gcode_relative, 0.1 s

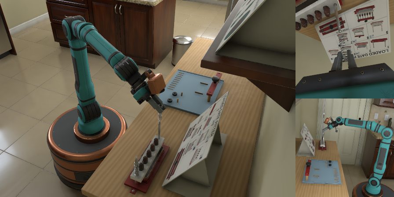R 766 -104 247, 80 11 -60, -14 99 0, 16. Base. Camera 1278 -783 948, -52 60 -61, 75 66 1

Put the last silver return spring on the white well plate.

G91 G1 X0.1 Y0.5 Z-4.4 A0.0 B0.0 C0.0 S12.2
